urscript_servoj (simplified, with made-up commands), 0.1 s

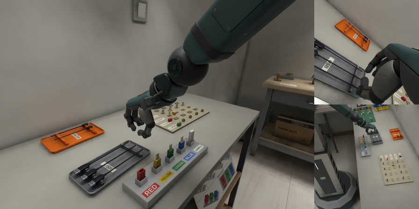R joints 97 16 120 2 1, 8 -532 87, 0 -8 -100, -13 -99 8, 5, tips 17 33 106, 18 61 108, 6 44 74. Torso joints 517. Base. Camera 307 -237 328, -74 -58 -35, -63 78 5
servoj([1.6971, 0.2874, 2.0874, 0.0418, 0.0103])
rq_move(242)
set_thumb([0.017, 0.033, 0.106])
set_index([0.018, 0.061, 0.108])
set_middle([0.006, 0.044, 0.074])
set_torso([0.517])
set_base([0.000, 0.000, 0.0000])

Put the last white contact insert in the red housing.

servoj([1.6942, 0.4153, 1.8850, 0.1278, 0.0034])
set_thumb([0.017, 0.032, 0.106])
set_index([0.018, 0.061, 0.107])
set_base([0.000, 0.000, -0.0005])
